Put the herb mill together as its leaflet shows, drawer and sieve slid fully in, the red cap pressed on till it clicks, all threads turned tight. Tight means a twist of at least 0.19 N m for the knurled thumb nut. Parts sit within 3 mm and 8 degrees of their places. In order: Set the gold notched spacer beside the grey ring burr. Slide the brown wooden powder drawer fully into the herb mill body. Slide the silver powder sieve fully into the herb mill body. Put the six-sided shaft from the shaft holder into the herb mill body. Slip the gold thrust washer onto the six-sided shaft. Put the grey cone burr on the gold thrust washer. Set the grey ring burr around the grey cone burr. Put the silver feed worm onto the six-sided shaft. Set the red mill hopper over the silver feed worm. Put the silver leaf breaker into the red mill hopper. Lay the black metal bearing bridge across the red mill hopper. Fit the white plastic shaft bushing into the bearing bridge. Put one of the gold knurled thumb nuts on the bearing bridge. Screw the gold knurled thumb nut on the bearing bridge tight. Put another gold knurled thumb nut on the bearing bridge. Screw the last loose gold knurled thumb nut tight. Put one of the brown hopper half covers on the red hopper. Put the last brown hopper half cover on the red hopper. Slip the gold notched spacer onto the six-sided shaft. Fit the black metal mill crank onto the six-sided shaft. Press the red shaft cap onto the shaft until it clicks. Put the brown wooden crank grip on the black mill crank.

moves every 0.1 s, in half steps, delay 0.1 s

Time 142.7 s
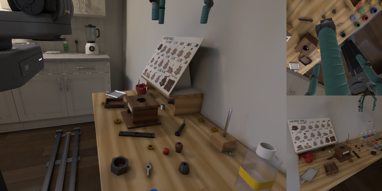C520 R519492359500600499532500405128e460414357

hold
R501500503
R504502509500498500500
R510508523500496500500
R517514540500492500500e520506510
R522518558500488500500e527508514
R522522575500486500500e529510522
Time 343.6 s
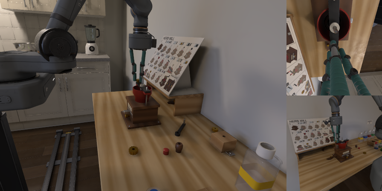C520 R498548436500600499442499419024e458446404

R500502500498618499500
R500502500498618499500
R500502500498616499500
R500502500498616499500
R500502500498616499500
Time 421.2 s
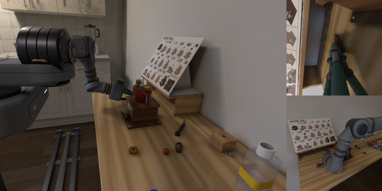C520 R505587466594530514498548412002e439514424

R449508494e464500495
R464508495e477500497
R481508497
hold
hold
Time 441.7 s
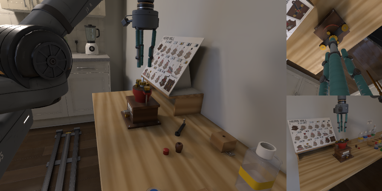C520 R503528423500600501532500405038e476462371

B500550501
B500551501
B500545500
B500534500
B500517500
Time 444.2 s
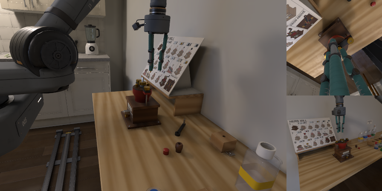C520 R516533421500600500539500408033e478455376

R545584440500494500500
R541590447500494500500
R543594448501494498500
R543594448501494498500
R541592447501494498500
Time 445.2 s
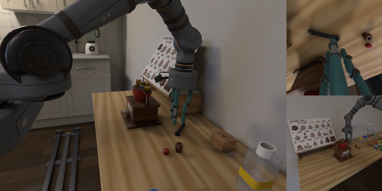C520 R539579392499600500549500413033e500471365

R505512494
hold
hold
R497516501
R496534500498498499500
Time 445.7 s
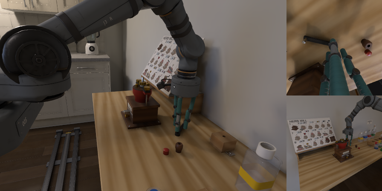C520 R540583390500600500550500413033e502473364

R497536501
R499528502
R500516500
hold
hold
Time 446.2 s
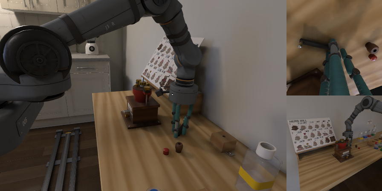C520 R540590390500600499551499414033e503477366

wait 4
R503500499
hold
R500500500
hold
R500500500500500500467
R500500500
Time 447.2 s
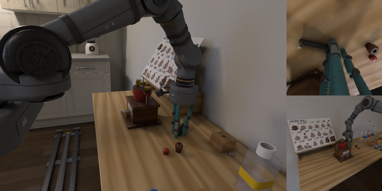C520 R540590390500600499551499414033e503477365

hold
hold
hold
hold
hold
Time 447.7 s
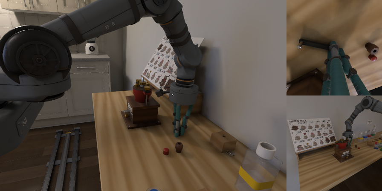C520 R540590390500600499551499414019e503477365

hold
R500474500
R496448503500502500500
R483424511500518500500
R471408521500538500500
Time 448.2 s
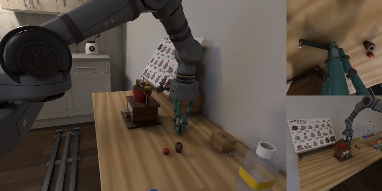C520 R540585390501600500550499413019e502473364

R465400529499548502500e454446497
R461398532499554502500e454452498
R461396532499554502500
R458398533501554503500
R454402537499556502500
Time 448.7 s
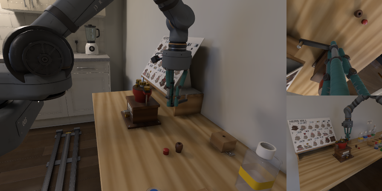C520 R531558397501600500509500400019e489458363

R447408545499560502500
R436426555499562502500
R425446562499562502500
R425468562499554502500
R432486557500546500500
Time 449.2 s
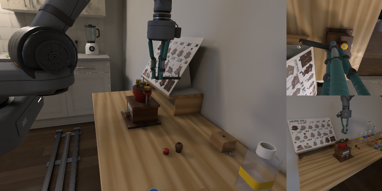C520 R515536410501600500455500411019e476450367

R449496541500532500500
R468500526500520500500
R486500511
R496500503502502501500
hold
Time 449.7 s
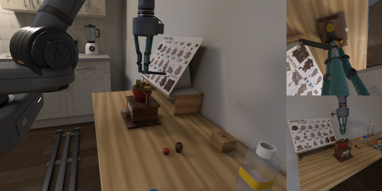C520 R504534420501600499433500426019e469449373

hold
R499512506
R496524512
R496524512
R496518507
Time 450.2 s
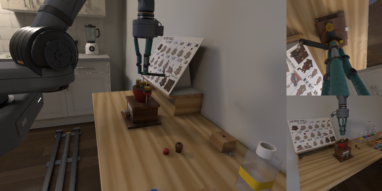C520 R503537421500600500433500426019e470449374

R499514502
R500512500
hold
R500502500
hold
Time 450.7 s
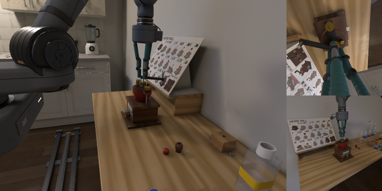C520 R503541422500600500433500426019e470450375

hold
R500508500
R499518502
R499520502
R500516500
hold
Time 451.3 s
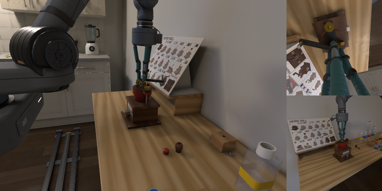C520 R503544422500600500433500426019e471451376

hold
hold
R500502500498500499510
hold
hold
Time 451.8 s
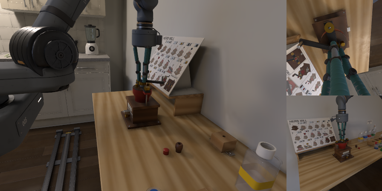C520 R503545422501600500433500426021e471451376

hold
hold
hold
R500474500
R503452495500498500503
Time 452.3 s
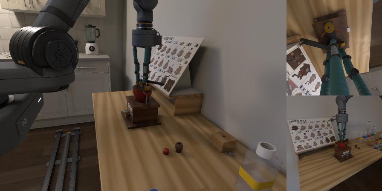C520 R503544422501600499433500426029e471451376

R512452463
R526468428
R538486400
R540502392
R538524396
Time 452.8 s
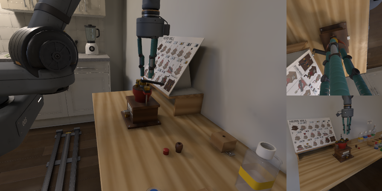C520 R509536405501600500434501425032e470446365

R538544400
R534566412
R529580423500502500500
R524590431
R524594436500500500500e549526480
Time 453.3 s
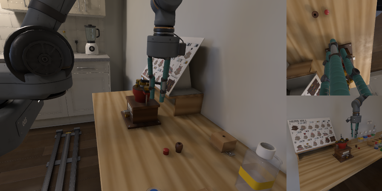C520 R518552381500600500433500426032e476446352

R524596436
R523594438
R521582446
R518566457
R511546470
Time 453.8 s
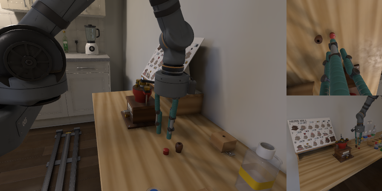C520 R523576365499600500434500425032e491455348

R507526481
R504510493
hold
hold
R500500500
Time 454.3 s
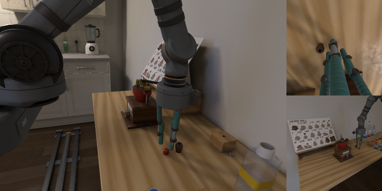C520 R525581362500600500434500425032e495459346

R500504500
R497518501
R496532500
R496536500
R498532499
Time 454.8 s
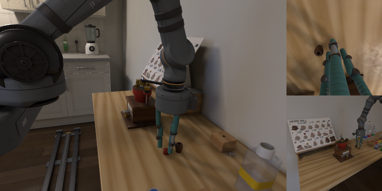C520 R524586362500600500434500425032e497461348

R500518500
R500504500501502498500
hold
hold
R502500501500500500468
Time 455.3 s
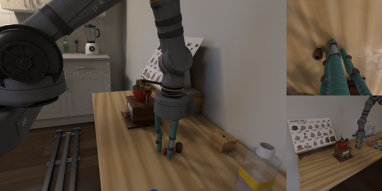C520 R524589362501600500433501426032e499463349

hold
R500500500
hold
hold
hold
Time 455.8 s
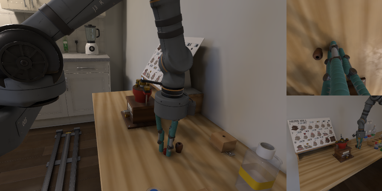C520 R524589362501600500433501426019e499463349

hold
hold
R500476500
R497450505
R491426522
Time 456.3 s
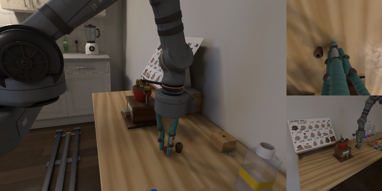C520 R524586362501600501433501426018e498462348

R484414539
R480406552
R477404558
R478404561
R478404561499498502500
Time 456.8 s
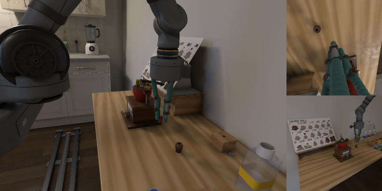C520 R520562374502600500433501426018e483450349

R477406562
R477410567
R471422577
R467436589
R465460599
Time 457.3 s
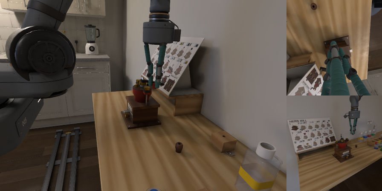C520 R513538392501600500433501425018e472444353

R462478604
R465492599
R470498584
R479500559
R486500536
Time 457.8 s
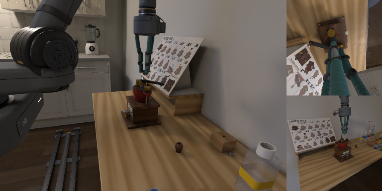C520 R504534417501600499433500425018e469447370

R494500515
R500500504502500501500
hold
hold
R500512504
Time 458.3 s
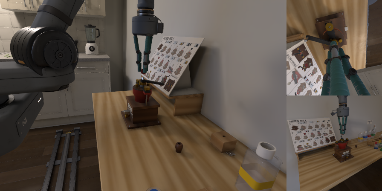C520 R503534420501600500433501425018e469448373

R500522509
R499524511
R499518506
R499516502
R501514498
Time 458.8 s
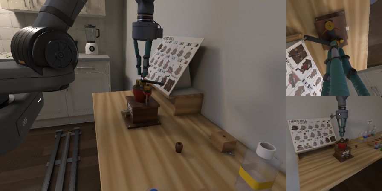C520 R503539422501600500433500425018e470450375

hold
R500502500
hold
hold
R497506501
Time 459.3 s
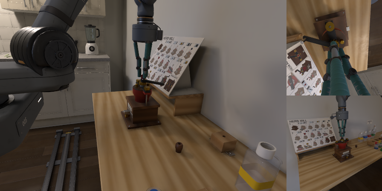C520 R503540422501600500433501425018e470450375

R497512501
hold
R500506500
hold
hold
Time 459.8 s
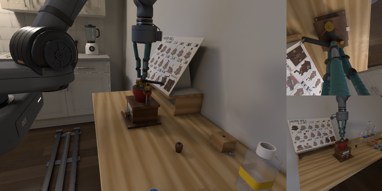C520 R503541422501600500433501425018e470450375

R500510500
R500514500e506506497
R500518500
R503520499
R502522501
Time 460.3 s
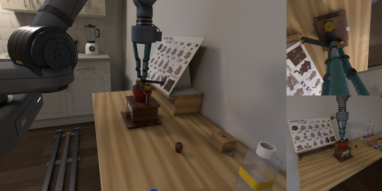C520 R503541422501600501433501425018e470450375

hold
hold
hold
R501512498
R501506498
R500504500
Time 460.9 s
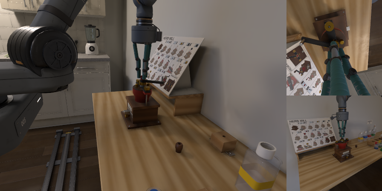C520 R503541422501600501433502425018e470450375

hold
hold
R501504498500500500510
hold
hold
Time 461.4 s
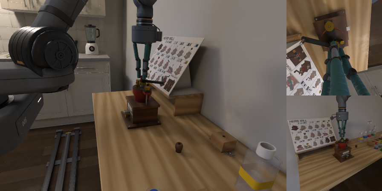C520 R503541422501600501433501425018e470450374

hold
hold
hold
hold
hold
R502478496
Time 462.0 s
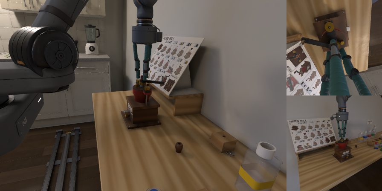C520 R503542422501600501433501425029e470450375

R506456488500500500509
R525460457500504500500
R544478424500508500500
R559492404499510502500
R560502401499510502500
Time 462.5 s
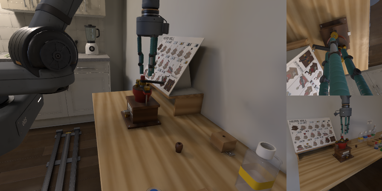C520 R509534410501600501431502428038e471448367

R556520405499510502500
R553540410498512499500
R549564419498512499500
R544580428500510500500
R538588436500510500500
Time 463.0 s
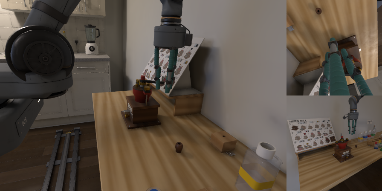C520 R524545386500600500424500435038e478447354

R536590440500510500500
R535592441500510500500
R536588444499510497500
R530578450499508497500
R525564461501508498500
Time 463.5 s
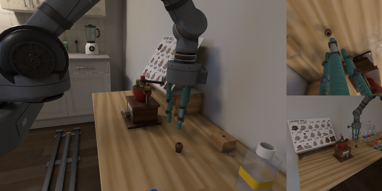C520 R533569370499600500418499443038e492456350

R516544472
R510526485
R504510493
R501502498
hold
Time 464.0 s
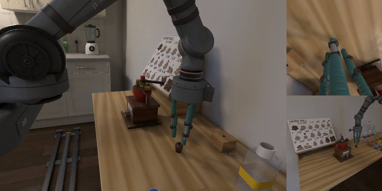C520 R536578364500600500417500445038e499461348

hold
R497516501498502499500
R495530502
R496534503
R499532502501500498500
R500528500
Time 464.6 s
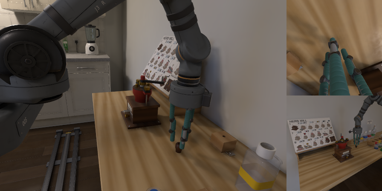C520 R536583365500600499416500445038e501463350

R500522500
R500514500
hold
hold
hold
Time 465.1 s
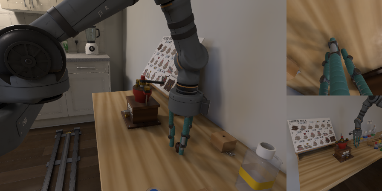C520 R535588365501600500416501446038e503466351

R500500500500500500462
hold
hold
hold
hold
